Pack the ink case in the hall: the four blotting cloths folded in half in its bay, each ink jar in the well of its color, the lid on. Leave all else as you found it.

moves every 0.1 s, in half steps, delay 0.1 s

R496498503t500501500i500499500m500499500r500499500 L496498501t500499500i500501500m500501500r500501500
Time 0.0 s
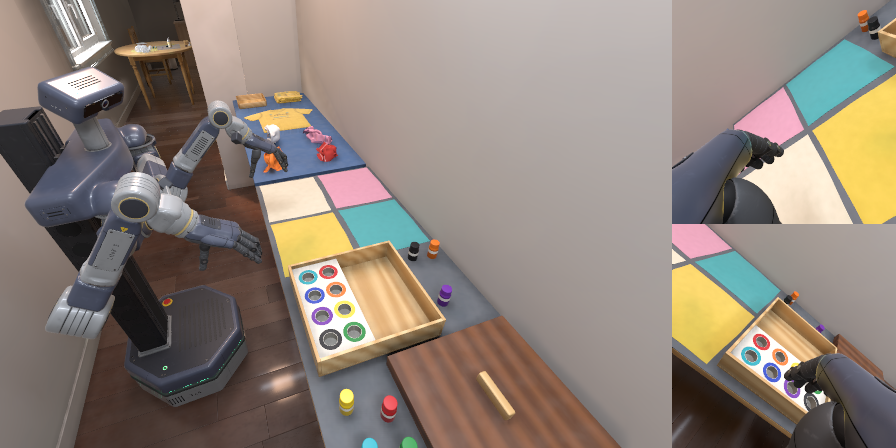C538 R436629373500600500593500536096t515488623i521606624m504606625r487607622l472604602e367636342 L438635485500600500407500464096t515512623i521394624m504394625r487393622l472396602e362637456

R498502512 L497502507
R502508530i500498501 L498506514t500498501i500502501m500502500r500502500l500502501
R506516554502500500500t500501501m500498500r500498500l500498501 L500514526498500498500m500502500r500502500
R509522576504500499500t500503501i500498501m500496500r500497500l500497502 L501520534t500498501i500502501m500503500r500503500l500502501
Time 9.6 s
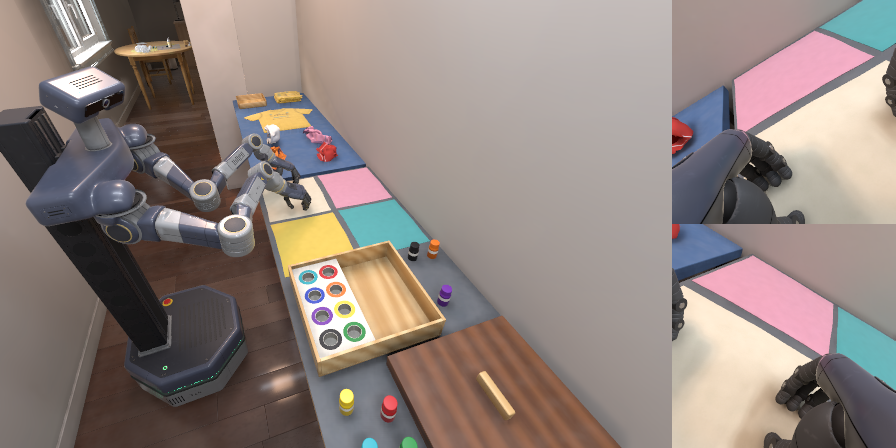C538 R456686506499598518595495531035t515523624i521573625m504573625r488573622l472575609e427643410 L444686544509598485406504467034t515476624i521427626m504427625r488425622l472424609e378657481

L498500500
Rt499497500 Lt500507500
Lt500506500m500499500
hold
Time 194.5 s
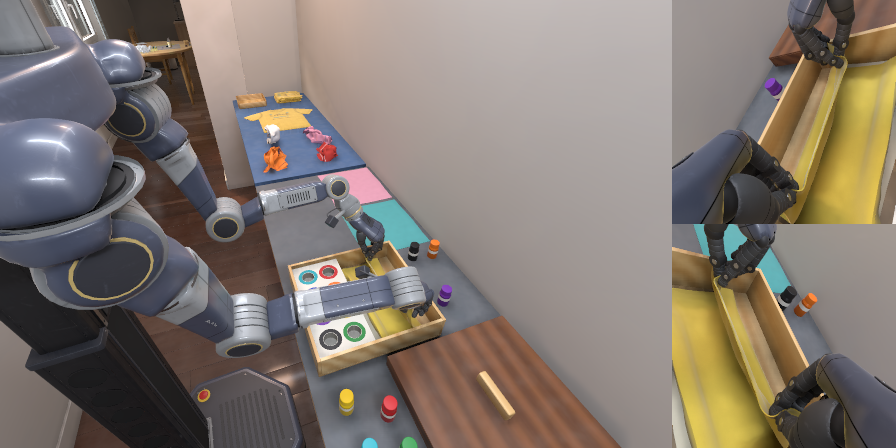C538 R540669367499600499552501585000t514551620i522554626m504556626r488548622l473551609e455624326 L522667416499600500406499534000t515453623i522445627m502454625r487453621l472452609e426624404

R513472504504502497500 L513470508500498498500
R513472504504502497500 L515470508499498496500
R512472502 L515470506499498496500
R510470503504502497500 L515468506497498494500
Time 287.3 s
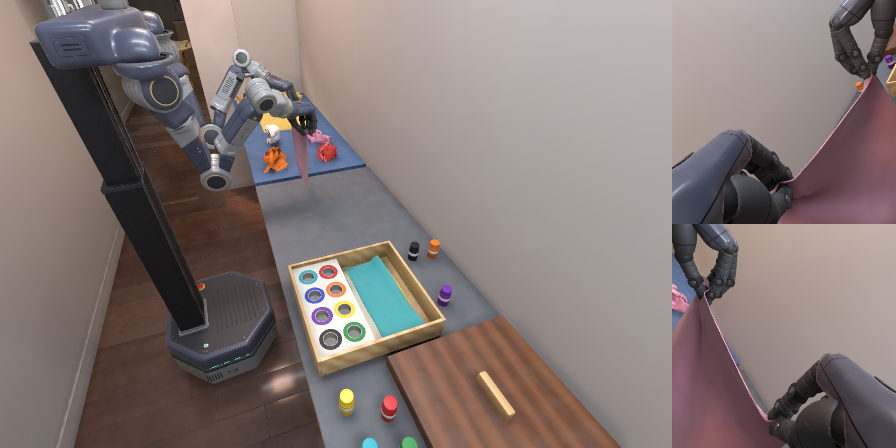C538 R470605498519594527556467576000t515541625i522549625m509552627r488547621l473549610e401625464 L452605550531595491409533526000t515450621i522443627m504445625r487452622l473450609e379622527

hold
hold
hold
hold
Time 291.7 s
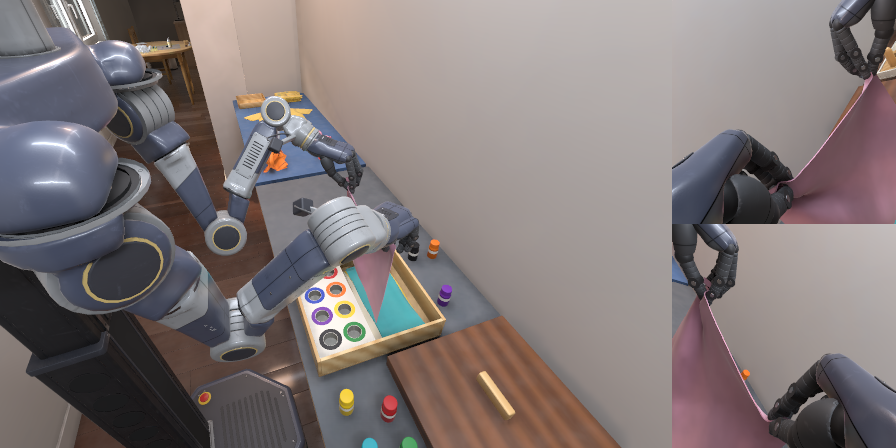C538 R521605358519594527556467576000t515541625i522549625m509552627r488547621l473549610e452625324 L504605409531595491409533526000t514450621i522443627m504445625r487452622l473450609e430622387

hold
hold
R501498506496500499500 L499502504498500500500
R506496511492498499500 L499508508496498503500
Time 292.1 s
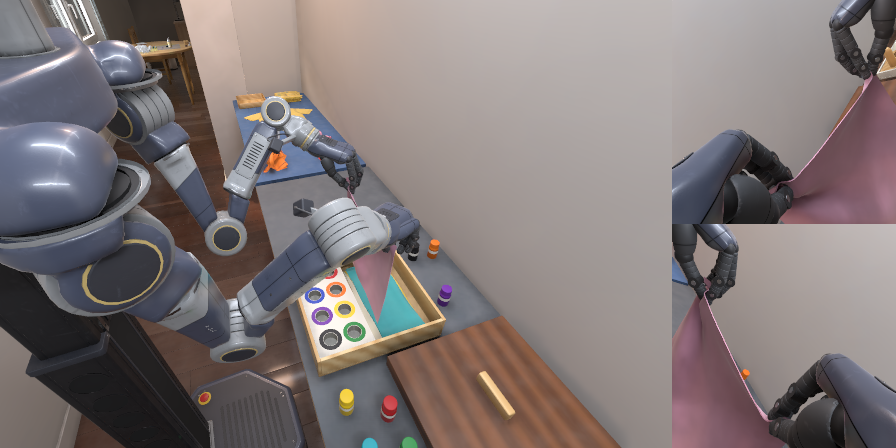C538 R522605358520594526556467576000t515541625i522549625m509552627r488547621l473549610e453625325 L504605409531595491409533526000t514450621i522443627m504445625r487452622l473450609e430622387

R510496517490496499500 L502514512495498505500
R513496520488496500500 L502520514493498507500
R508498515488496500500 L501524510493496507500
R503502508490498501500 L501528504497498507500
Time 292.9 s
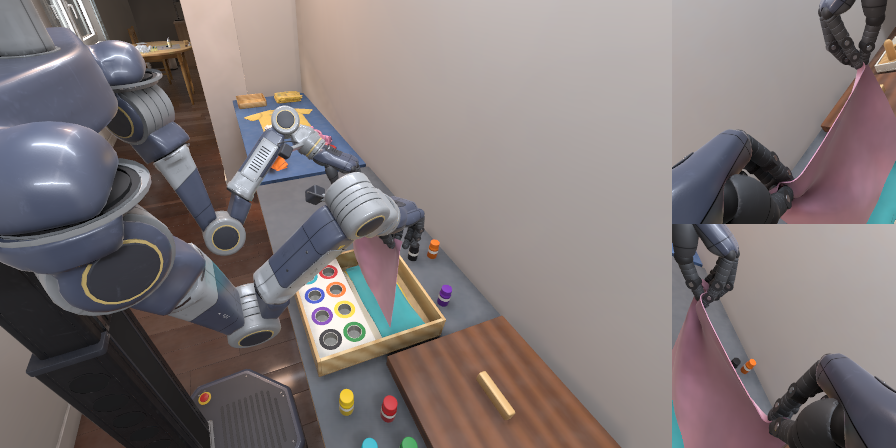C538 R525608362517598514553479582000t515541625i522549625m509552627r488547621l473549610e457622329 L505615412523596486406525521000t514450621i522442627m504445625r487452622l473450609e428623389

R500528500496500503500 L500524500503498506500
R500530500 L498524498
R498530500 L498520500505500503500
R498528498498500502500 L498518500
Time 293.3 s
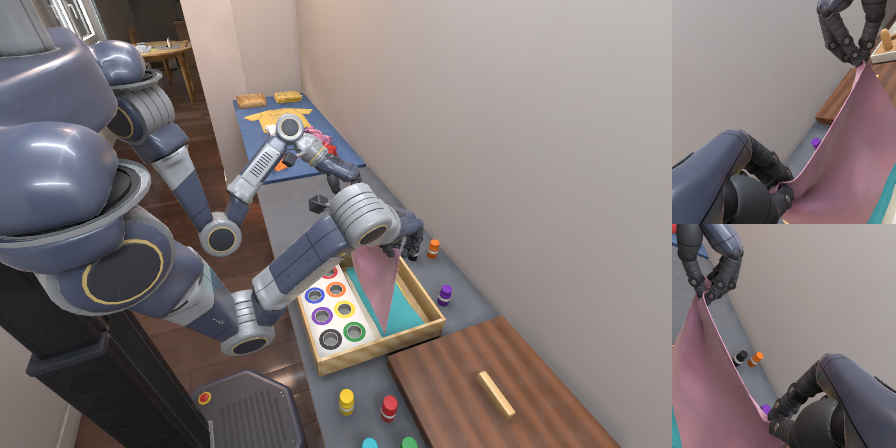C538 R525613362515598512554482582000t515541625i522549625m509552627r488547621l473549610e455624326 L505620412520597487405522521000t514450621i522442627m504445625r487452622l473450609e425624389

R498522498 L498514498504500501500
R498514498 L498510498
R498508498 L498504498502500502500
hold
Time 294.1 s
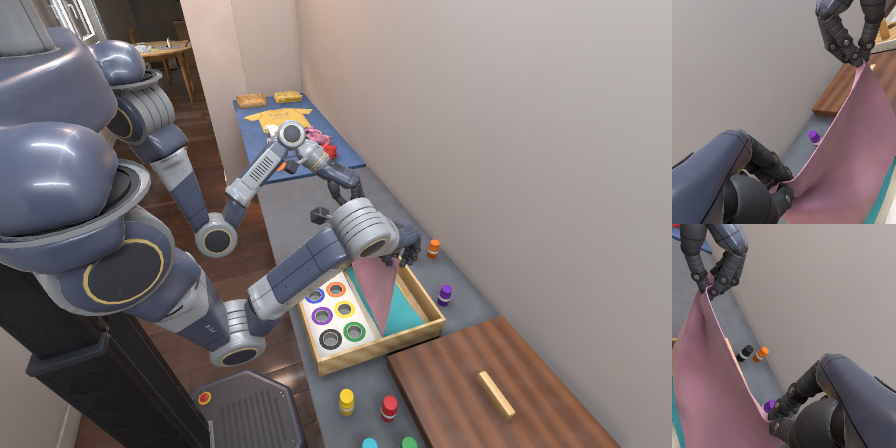C538 R525619362514598511554483582000t515541625i522549625m509552627r488547621l473549610e452625323 L505624412518598490404519522000t514450621i522443627m504445625r487452622l473450609e423625389

R498496498 L498498498
hold
hold
hold
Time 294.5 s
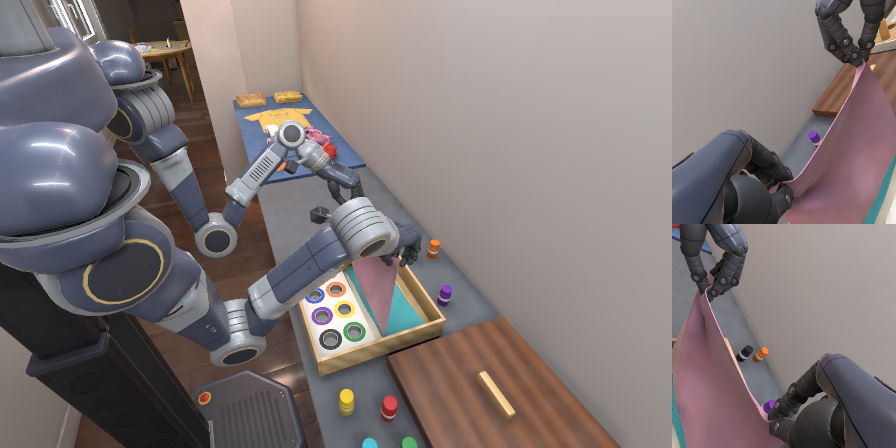C538 R525619362514598511554483582000t515541625i522549625m509552627r488547621l473549610e452625323 L505624412518598490404519522000t514450621i522443627m504445625r487452622l473450609e423625389

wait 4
R498504498 L496506499
R498512498 L493512497
R500520498 L491520495
R502526498 L493526497
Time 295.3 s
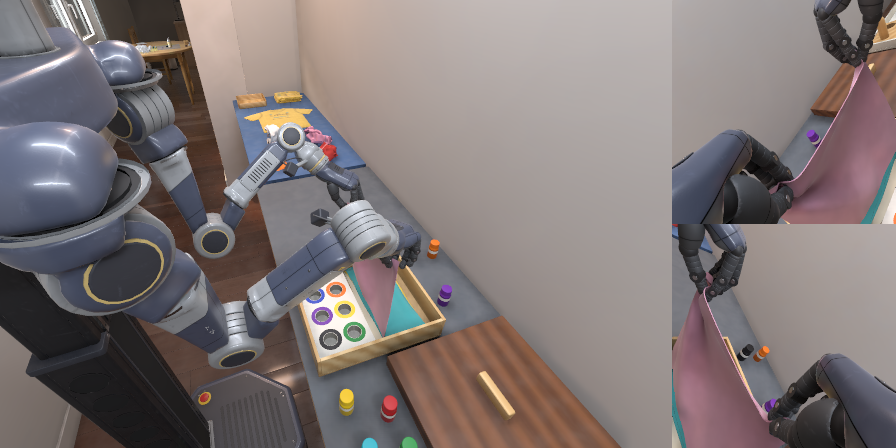C538 R525620362514598511554483582000t515541625i522549625m509552627r488547621l473549610e451626323 L504626412518598490404520522000t514450621i522443627m504445625r487452622l473450609e422625389

R506522499 L504524499
R514516502 L515516504500502500500
R521510505 L523508507
R523504507 L527504508
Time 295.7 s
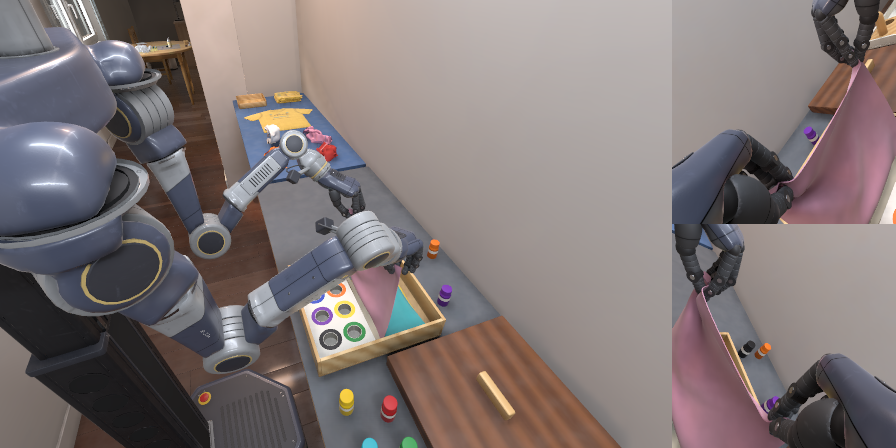C538 R528625362514598511554483583000t515541625i522549625m509552627r488547621l473549610e450626321 L506630412518598490405519523000t514450621i522443627m504445625r487452622l473450609e419626390

R523500509 L528502510e535488493
R522500509 L526502510500502500500e535486493
R521504507 L526502510
R519506507 L526504510
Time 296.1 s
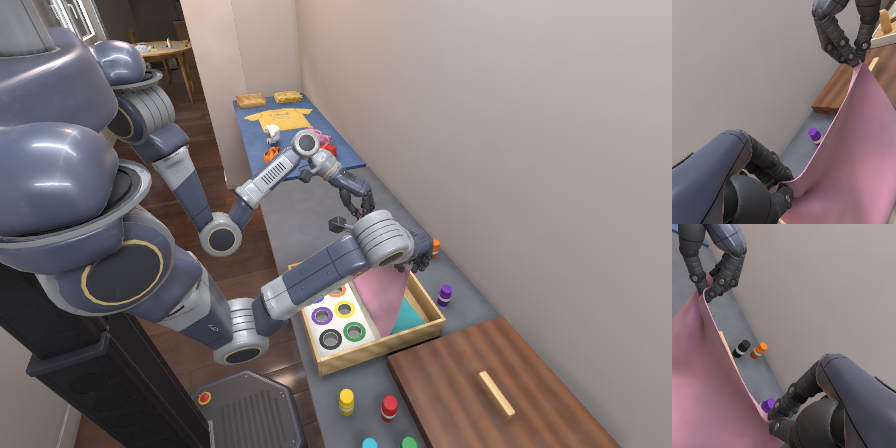C538 R533626364514598511554483583000t515541625i522549625m509552627r488547621l473549610e453625324 L513631414517598489405519524000t514450621i522443627m504445625r487452622l473450609e426624389

R517510506 L525510508502500498500
R517514506502500500500 L523514509502502500500
R517518506 L522518509502502500500
R515518504 L521518507504502499500
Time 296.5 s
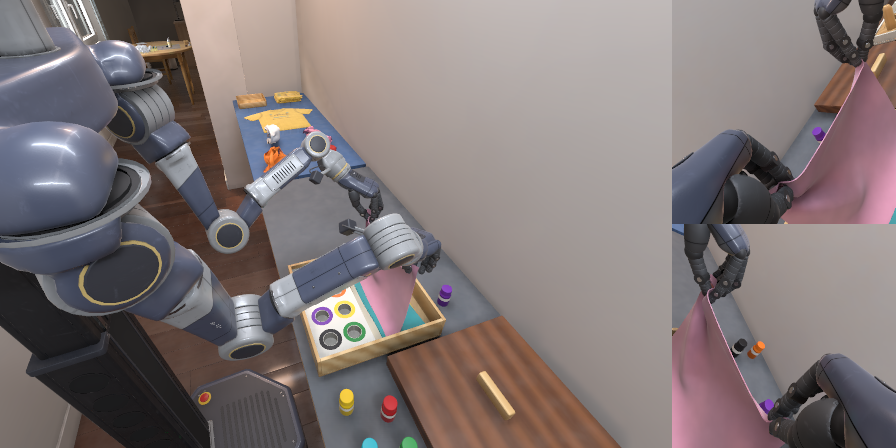C538 R538629366514598512554483582000t515541625i522549625m509552627r488547621l473549610e456624325 L519634417517598490405519525000t514450621i522443627m504445625r487452622l473450609e431621389

R515518504502500500500 L519520505
R515520504e503496510 L517520508
R515522504 L517522508
R513522506 L517522508500502500500
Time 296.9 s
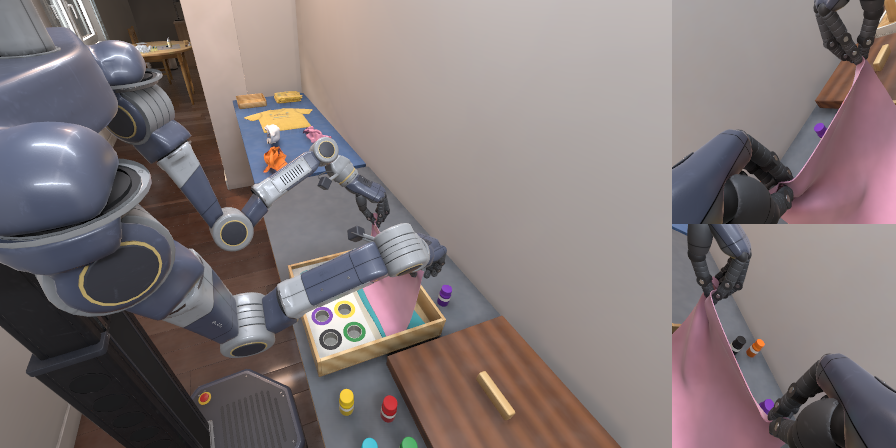C538 R542634367514598513554482582000t515541625i522549625m509552627r488547621l473549610e456623326 L524639418517598491405519526000t514450621i522443627m504445625r487452622l473450609e434620390

R513524504 L517524506
R513524504 L515522506
R508518503 L510518503
R504512501 L506512501
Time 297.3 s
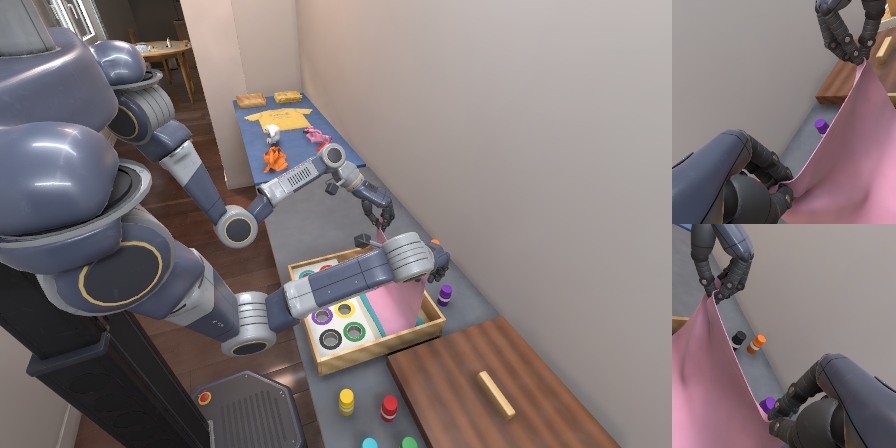C538 R545639368514598513554482582000t515541625i522549625m509552627r488547621l473549610e457623326 L528644419516598491405518527000t514450621i522443627m504445625r487452622l473450609e435620391

L500506502
hold
R498498498 L498500500500502500500
hold
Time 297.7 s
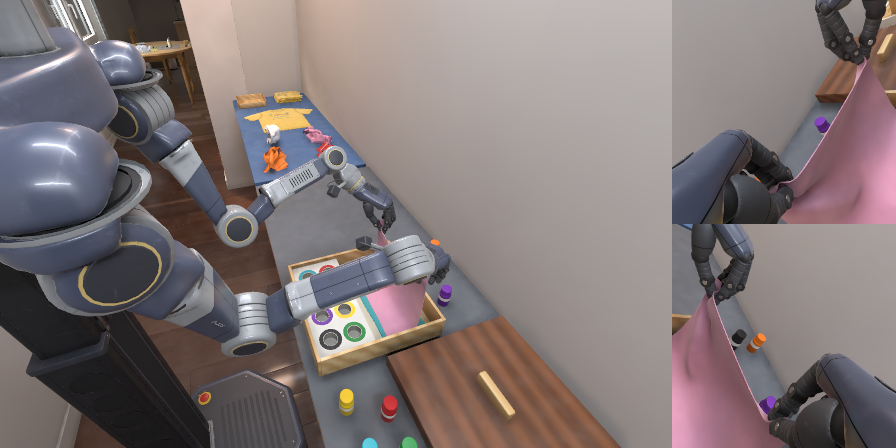C538 R545640369514598513554482582000t515541625i522549625m509552627r488547621l473549610e457623326 L528645420517598490406519527000t514450621i522443627m504445625r487452622l473450609e436619391

hold
hold
hold
R502502502 L500502502502500500500
R508506503500500502500 L507506503
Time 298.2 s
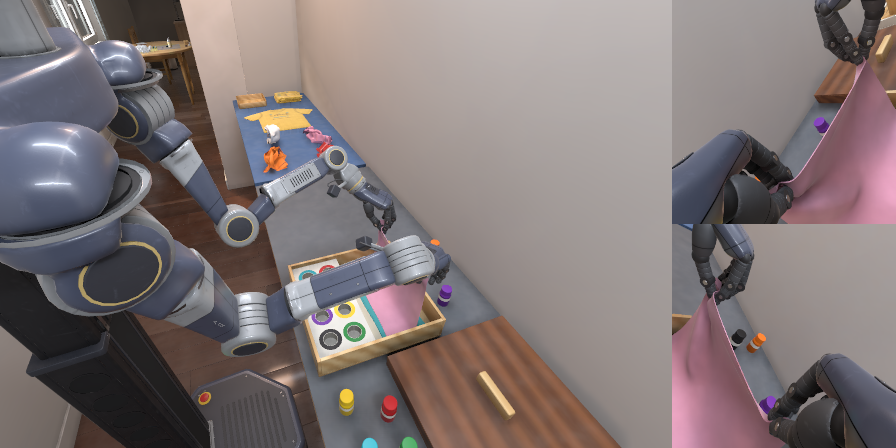C538 R545640368514598513554482582000t515541625i522549625m509552627r488547621l473549610e456623326 L528645420516598490406519528000t514450621i522443627m504445625r487452622l473450609e436619391

R515510504 L513510504502500500500
R517514506 L517514506
R517518506 L519516505502500500500
R517518506500500500500 L517516506
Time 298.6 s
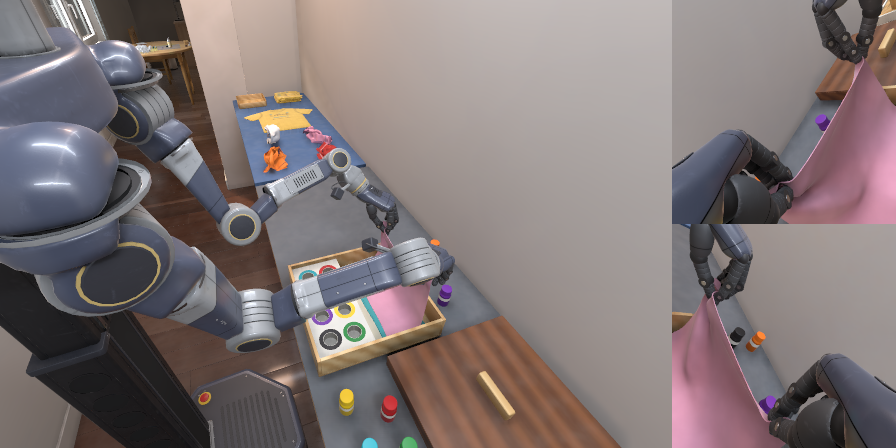C538 R548643370513598513554482582000t515541625i522549625m509552627r488547621l473549610e459622327 L531648421516598491406518528000t514450621i522443627m504445625r487452622l473450609e438618392

R517518506498500502500 L517518506
R517516506 L517518506
R515518506 L515518506
R513520504498500500500 L513518506
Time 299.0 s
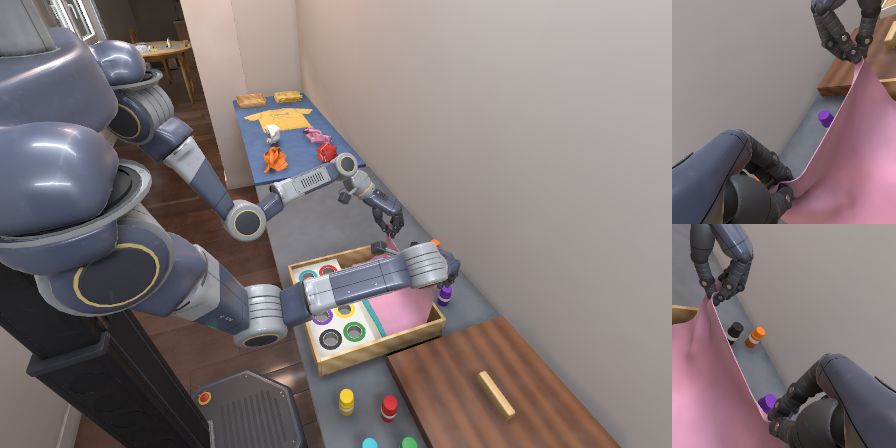C538 R553648371511599512554484582000t515541625i522549625m509552627r488547621l473549610e462620329 L536653422516598492406518528000t514450621i522443627m504445625r487452622l473450609e441616394

R510514503 L511516505
R506510501 L507510503
L502504502
hold
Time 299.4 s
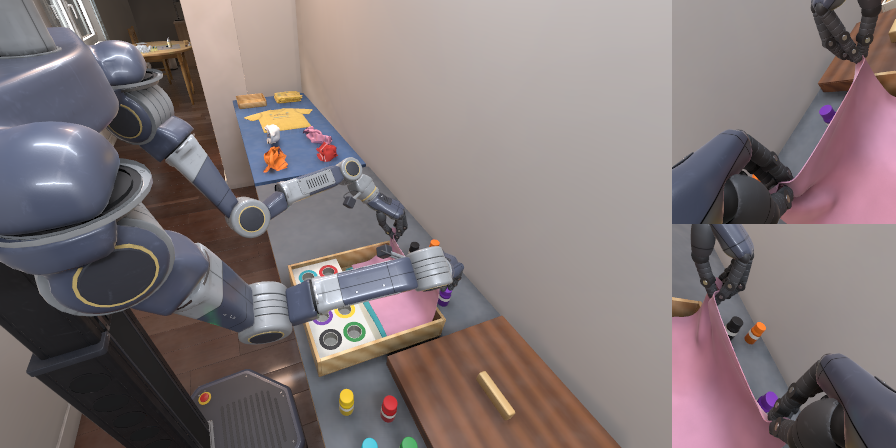C538 R555651372511599511554484582000t515541625i522549625m509552627r488547621l473549610e464620329 L539656423516598492406518528000t514450621i522443627m504445625r487452622l473450609e443615395

hold
hold
hold
R498506500498500500500 L496506499500500502500
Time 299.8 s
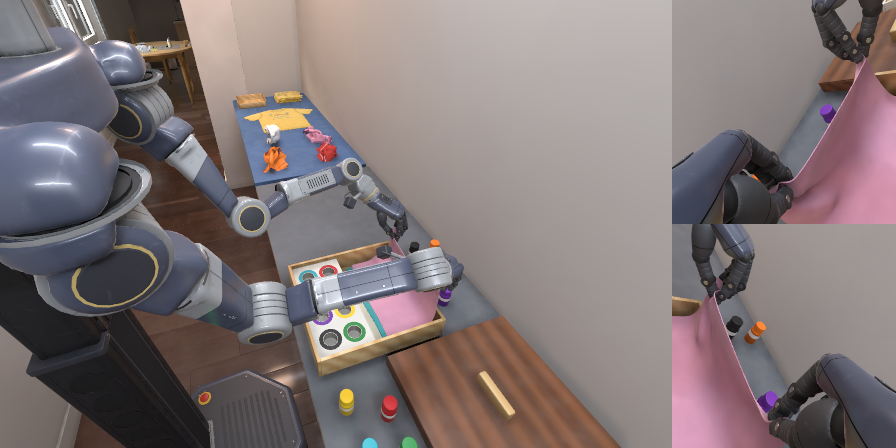C538 R555651372511599511554484582000t515541625i522549625m509552627r488547621l473549610e464620329 L539656423517598492406518528000t514450621i522443627m504445625r487452622l473450609e443615395

R496514499496500503500 L494514499501500504500
R492522497496500503500 L492522497503500504500
R489526495494500503500 L489526495503500506500e501498496
R485528496495500505500 L485526494503500508500
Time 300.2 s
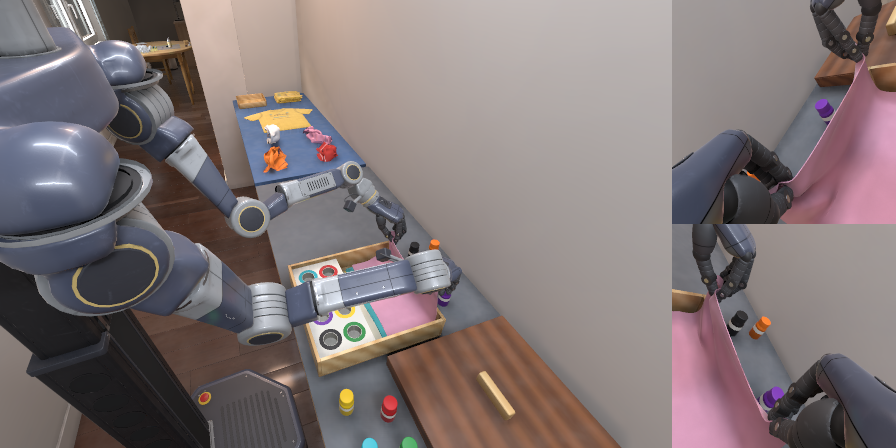C538 R554655372510599509555487583000t515541625i522549625m509551627r488547621l473549610e463620329 L538660423514599493405515528000t514450621i522443627m504445625r487452622l473450609e442616395

R483528496495500505500 L485522494503500508500
R481528495495500505500 L483522492503500508500
R481526493493500505500 L483518492503500506500
R479524493493500505500 L481516493503500506500
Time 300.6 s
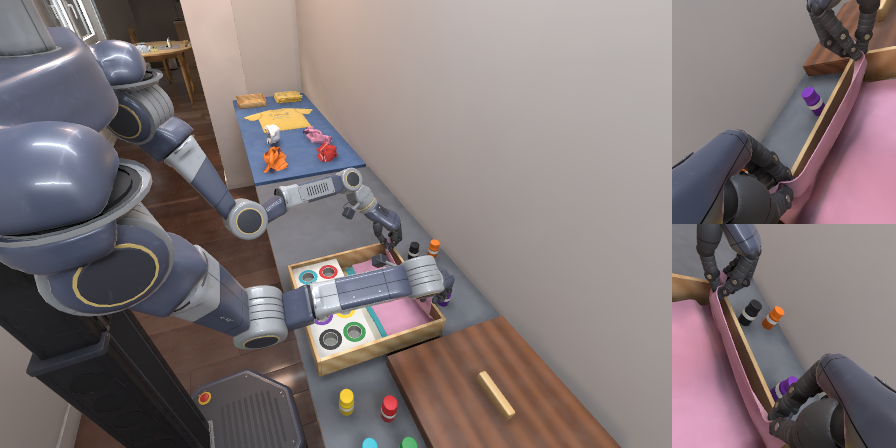C538 R551661371506600505555493583000t515541625i522549625m509552627r488547621l473549610e462621328 L534665421508600495405509528000t514450621i522443627m504445625r487452622l473450609e441616394

R477524493495500505500 L479516493505500507500
R477522491495500505500 L477516491505500507500
R477522491495500505500 L478516489503500508500
R475520492494500503500 L478516491503500508500
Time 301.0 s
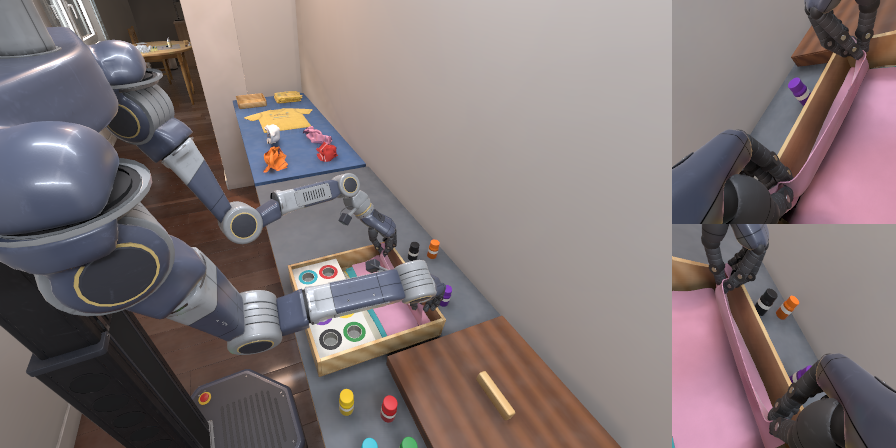C538 R546668369501600500556499583000t515541625i522549625m509552627r488547621l473549610e459623326 L529670419502600498404503528000t514450621i522443627m504445625r487452622l473450609e437619393

R473518492494500503500 L479514493503500506500
R473518492497500505500 L477512491503500506500
R473518492497500505500 L476514489503500508500
R470516490497500505500 L477512491503502508500
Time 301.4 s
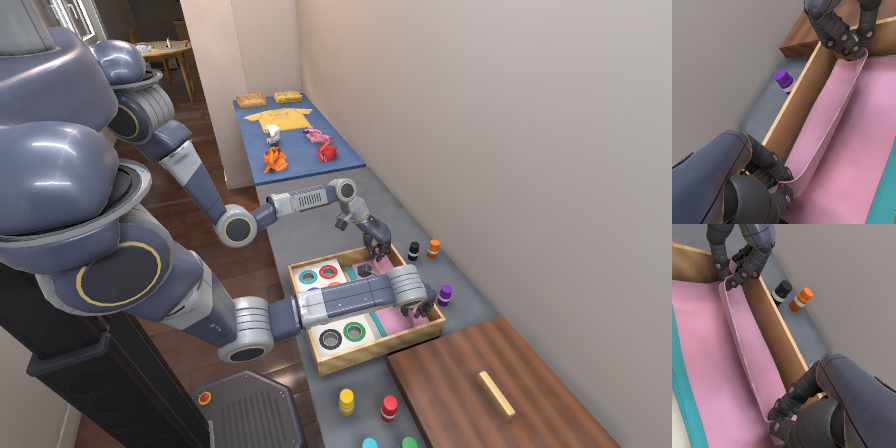C538 R540672367499600497556504583000t515541625i522549625m509552627r488547621l473549610e455625323 L525673418497600500404497528000t514450621i522443627m504445625r487452622l473450609e434620392

R472514490496500503500 L477510491503500506500
R477512491496500503500 L481510493503500504500
R483506494 L487506494503500504500
R490502497
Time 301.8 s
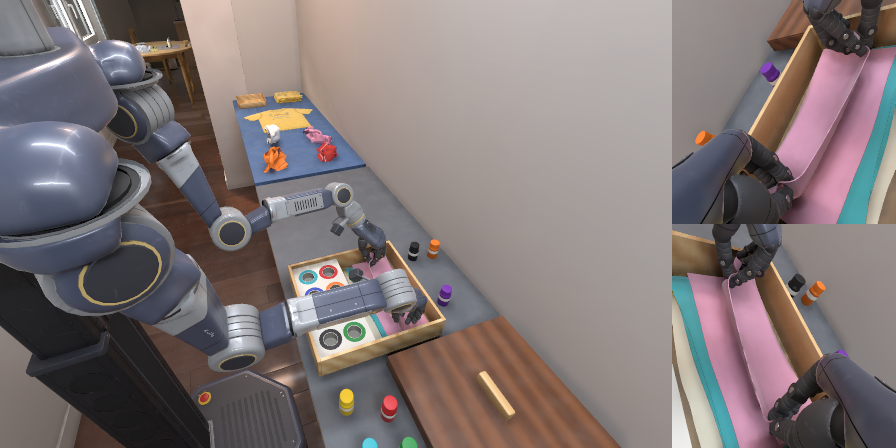C538 R535674365497600494556506583000t515541625i522549625m509551627r488547621l473549610e452626321 L521675416494600502404494529000t514450621i522443627m504445625r487452622l473450609e432622391

L496500501
hold
hold
R496502499496498503500 L496502499500500502500
R494504499495498505500 L495504497501502506500
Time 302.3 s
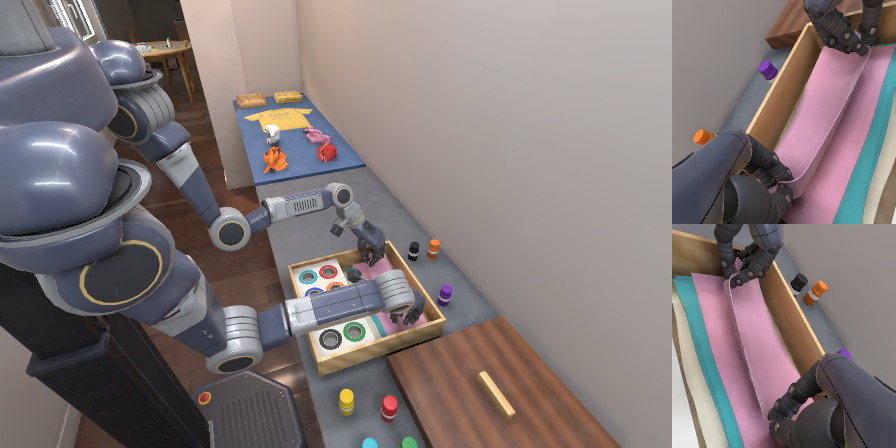C538 R535675365497600494555507583000t515541625i522549625m509551627r488547621l473549610e451626321 L521675416493600502404493528000t514450621i522443627m504445625r487452622l473450609e431622391

R492508499491496505500 L493506497503502510500
R490510497489496506500 L493508497504502512500
R490508497491496505500 L493506497503502510500
R493504497494498503500 L494502499503502508500
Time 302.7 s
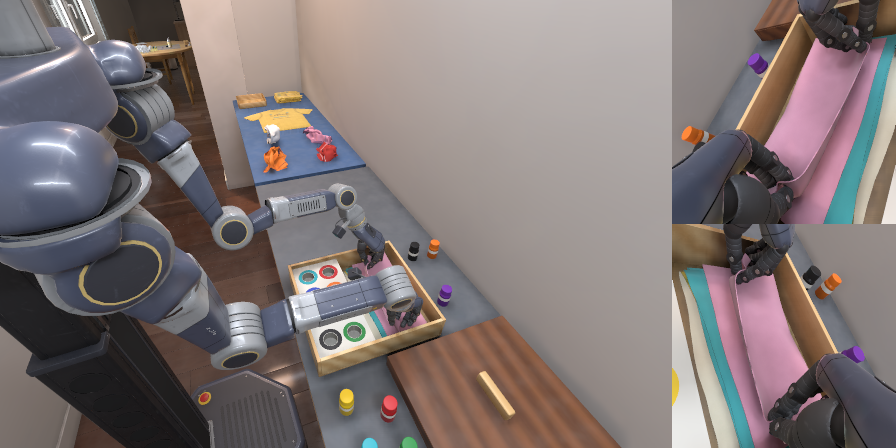C538 R533677365492599487553515584000t515541625i522549625m509551627r488547621l473549610e453625322 L519677416486599504406485529000t514450621i522443627m504445625r487452622l473450609e433621391

R496502499496498503500
hold
hold
hold
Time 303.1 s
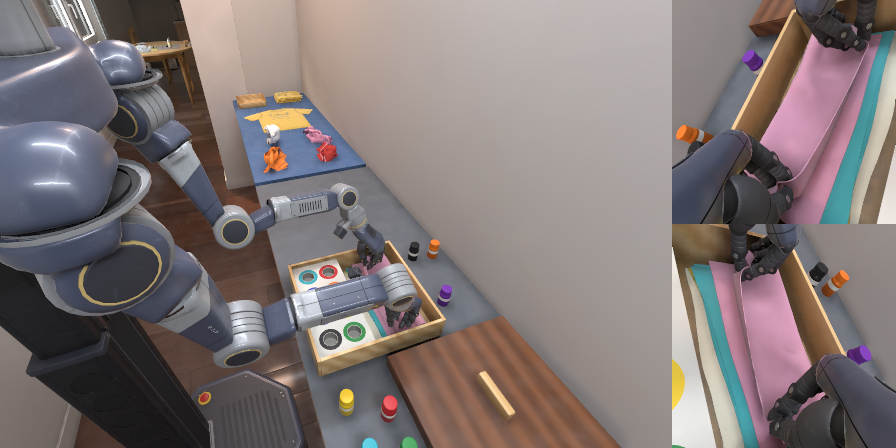C538 R532678365491598485551518584000t515541625i522549625m509551627r488547621l473549610e454625323 L519678416483598505406483530000t514450621i522443627m504445625r487452622l473450609e434620391

Rt505534482i497481491m496488493r500502500l499501500 Lt502496498i499512496m500504498r500498500l500499500
Rt502517492i499496498m496497496r499508501l499505500 Lt501506501i499505497m500498499r500492500l499494500
Rt501496498i499509500m497509499r500512501l499513500 L498500498t501516504i499496499m500493500r500488500l499487501
Rt501488500i499514500m500514500r500516501l500516500 Lt501520504i499493499m501491500r500486500l500486500
Rt501486501i499515500m500514501r500510500 Lt501518503i500492500m501492501r500492500
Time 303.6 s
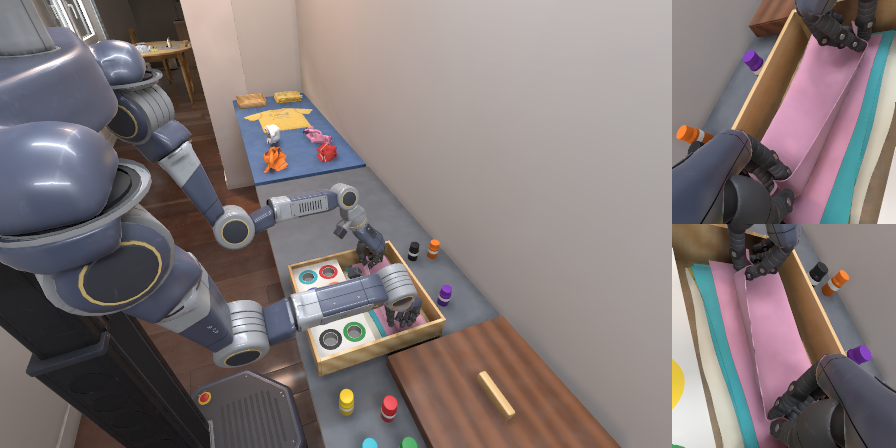C538 R532678364491598485551518584000t514541624i521552626m504553624r487554622l472555610e454625323 L519678416483598505406483530000t515456622i521442626m504442625r487445622l472444610e434620391

Rt500489501i500510500m500507500r500506499 Lt500508501i500496500m500496500r500495500l501495499
Rt500497500i500503500m500501500 Lt500502500m500499500l500498500
Ri500499500
hold
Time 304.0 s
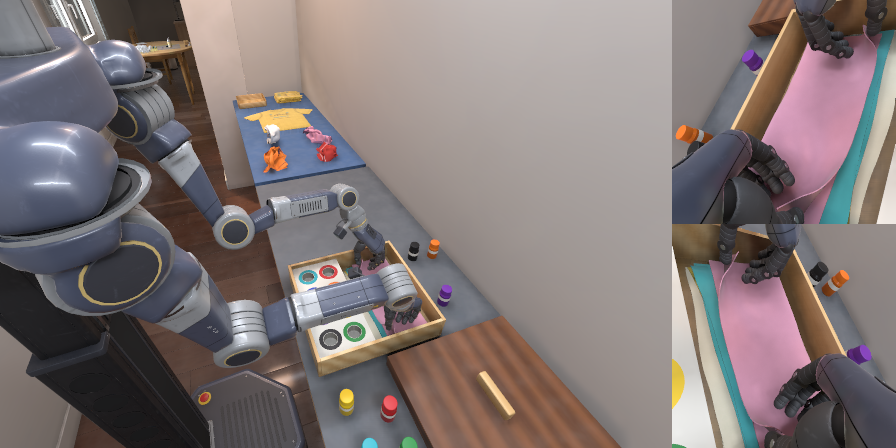C538 R532678364491598485551518584020t515529624i521565626m504564625r487565621l472567610e454625323 L519678416483598505406483530021t515471624i521436625m504435625r487435622l473433609e434620391

hold
R495492497 L494490499
R491482495t500499500i500501500m500501500r500502500l500502500e495500505 L492482497t500501500i500499500m500499500r500499500l500499500
R487472496 L490474497
R487464496t500498500i500502500m500503500r500503500l500503500 L488466498t500502500i500498500m500498500r500497500l500497500
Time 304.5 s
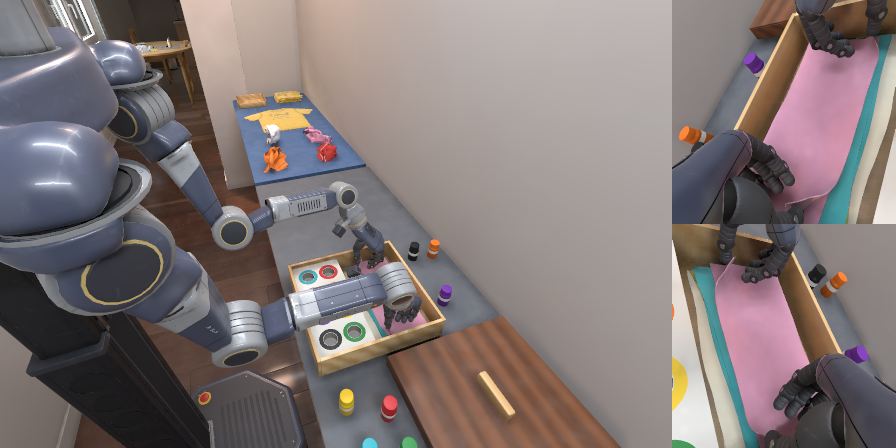C538 R531675364491598485551517584021t515529624i521565625m504565625r487566621l472568610e453625323 L518675415483598505406483530021t515471624i521435625m504435625r487435622l473433609e433621391

R491462495500502500500 L492460499i500498500
R493462497t500497500i500503500m500503500r500503500l500503500 L496460499500498500500t500503500i500497500m500497500r500497500l500497500
R493460497500502500500 L498460500500496498500l500498500e509496491
R493460497502504500500t500496500i500504500m500503500r500503500l500503500 L496460501t500504500i500497500m500496500r500497500l500497500
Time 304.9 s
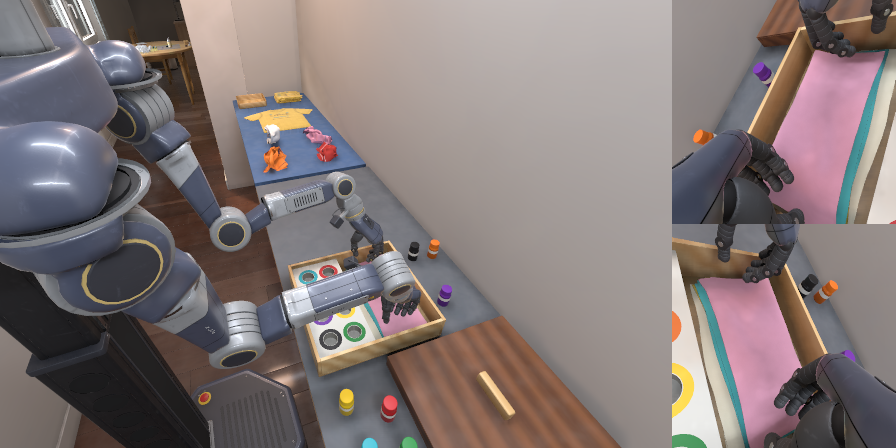C538 R530666363491599485553517583027t515526624i521568626m504568625r487569621l472571610e452625323 L516666415484599505406483529027t515474624i521432625m504432625r487431622l473429609e432621390

R495460497502504500500m500503500 L496460501500496500500i500497500r500497500l500497500
R496460499502504500500t500496500i500503500m500504500r500503500l500503500 L496460501500494500500t500503500i500497500m500497500r500497500l500497500
R498468498500504500500 L498468498t500502500m500498500r500498500l500498500
R498478498500504500500 L498478498498498498500
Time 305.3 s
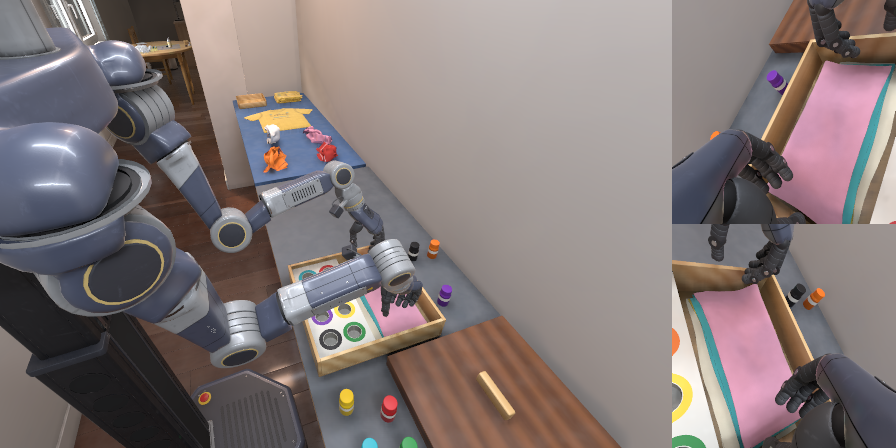C538 R529659363491599487555516582034t515522624i521571626m504572625r487572621l473574610e452625323 L516659415484599505405484526033t515477624i521429625m504429625r487428622l473426609e433621389

R498488500 L498488500t500501500i500499500
R498496500 L498496500500498500500
hold
hold
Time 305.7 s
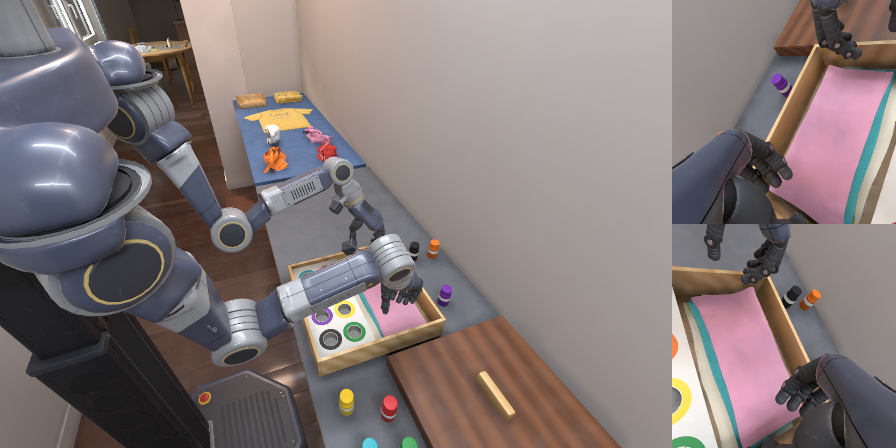C538 R529657363491599487556516581036t515521624i521572626m504573625r487573621l473575610e452625324 L516657415485599504404484525035t515478624i521428625m504428625r487428622l473426609e433620389

Ri500501500
Rt500497501i501505501m500502500r500499500
Rt500487502i501515502m501510501r501488495l501494499
Rt500475501i502526501m502522502r502471476l505475489
Rt500473498i502526498m502528500r502469455l507465470
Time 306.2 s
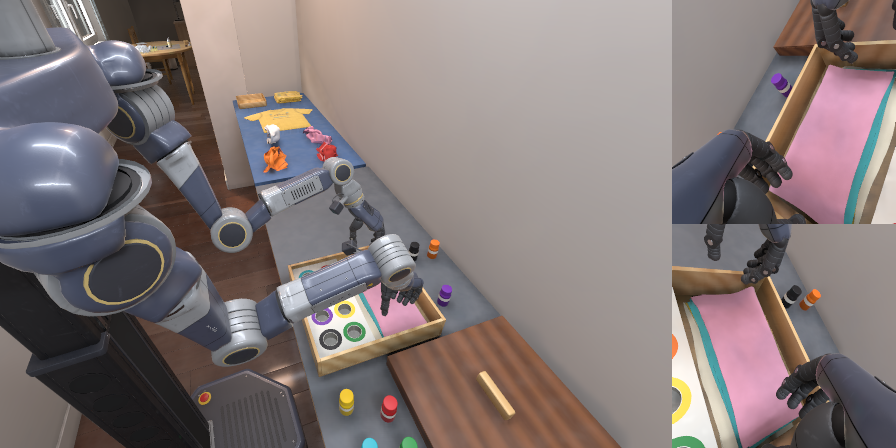C538 R529657363491599487556516581053t515513626i522583627m504579626r488565618l473570609e452625324 L516657415485599504404484525035t515478624i521428625m504428625r487428622l473426609e433620389

Rt500480496i502518496m502523498r502483457l504473455
Rr501496471l502491464
Rt500495499l500499483
Ri500503499r500500495l500501496
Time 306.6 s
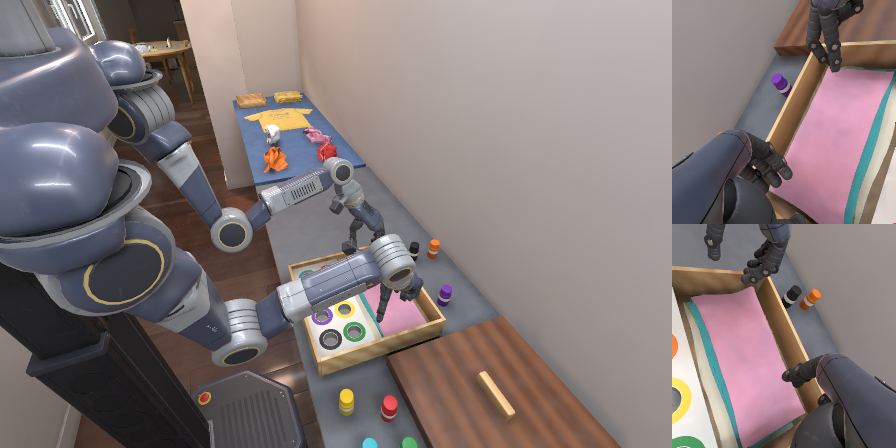C538 R529657363491599487556516581096t515489623i524603625m506606625r490540569l479539563e452625324 L516657415485599504404484525035t515478624i521428625m504428625r487428622l473426609e434620389

Rl500500498
Rl500501498
R497496494t500505501i500495500m500494500 L498496502
R495494479502504498500i500495501 L495492509500498498500
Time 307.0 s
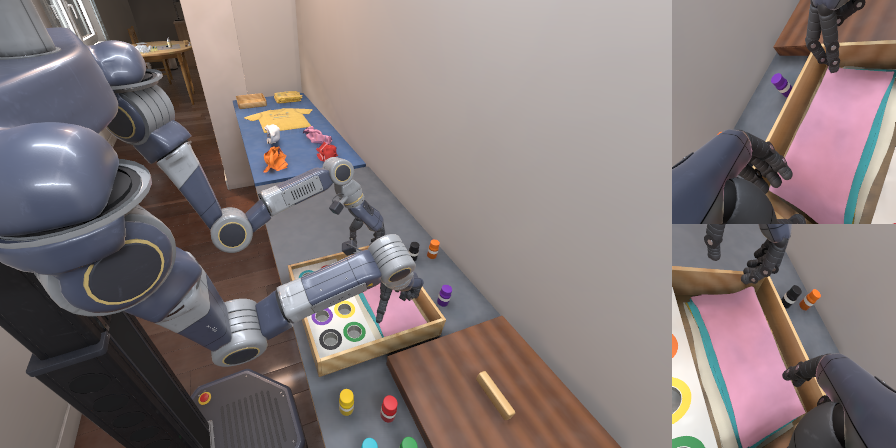C538 R529656362491599487556516581096t515489623i523603625m506605625r490540566l478539560e452625323 L516657415485599504404484525035t515478624i521428625m504428625r487428622l473426609e434620389

R494492458504506497500t500508501i500496500m500494500 L493486521499496496500
R491490435505510495500t500507501m500494501 L491478536499492496500
R486490417505514495500t500506500i501498498m500494500 L489474550499488494500
R485492409507516495500t500505500i501497498m500495500 L488474560499486494500
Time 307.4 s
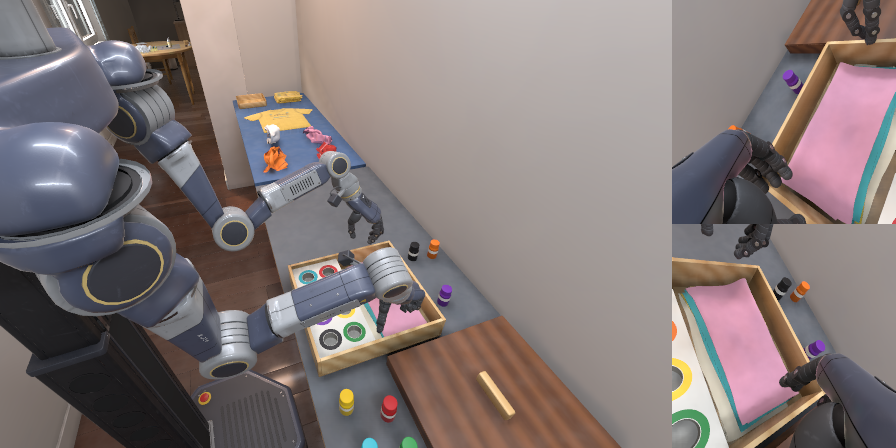C538 R528655352493599490561512578085t515497624i523595627m506598625r490540566l478539560e449627319 L515653421487599503403487520035t515478624i521428625m504428625r487428622l473426609e434620390

R487494409507516495500t500504500i500508498m500495500 L488476568499486494500
R489500413505516495500t500505500m500495500 L487478577499484492500
R488504417503516495500t500505500m500495500 L484482585499482492500e519490519
R489510425503514495500t500505500m500495500 L485484589501482492500e521488521
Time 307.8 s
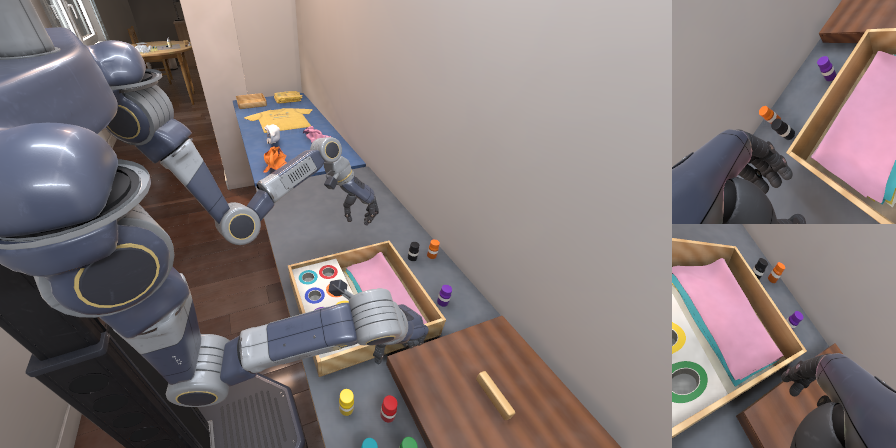C538 R525654330497600496572505569078t515503624i523604625m506590625r490540566l478539560e439629307 L513648440493600500400493507035t515478624i521428625m504428625r487428622l473426609e437619395

R490514433503514495500t500505500m500495500 L484486587501482492500e522488527
R491518439503514495500t500505500m500495500 L484488587501482494500e521486531
R491520449504512497500t500504500m500495500 L486492583501482494500e521486531
R492518461502510498500t500504500m500495500 L488494568501486494500
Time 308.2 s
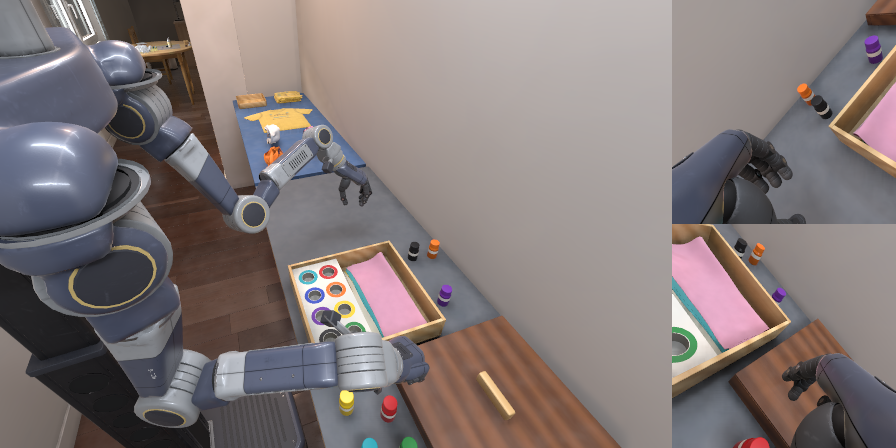C538 R524658318499600499578501562071t515508624i523604625m506585625r490540566l478539560e433629302 L510646457498600500400498495035t515478624i521428625m504428625r487428622l473426609e441617399

R494514475500506498500t500504500 L490496546501490496500
Ri500497501l501500499 L493498523
Rt501516498i500490502m500493498r500500498l501500498
Rt500501500i500492500m500499500r500500499l500500499 L500498498500500500500
